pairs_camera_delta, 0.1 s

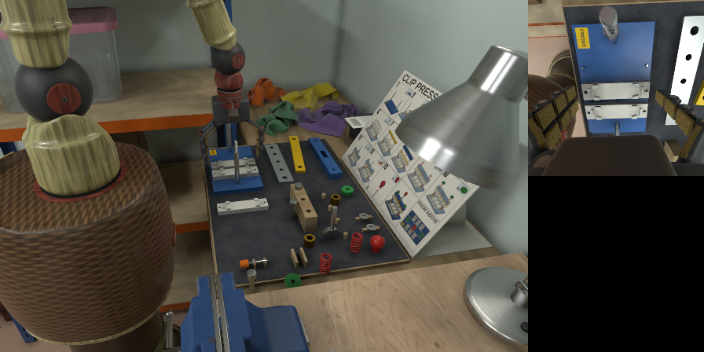R -85 -47 1055, 0 84 54, 98 -11 17, 132. Camera 551, 0 -84 -55

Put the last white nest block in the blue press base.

position x=+5 y=+14 z=-32 rotation rx=-0.1 ry=+0.0 rz=+0.2
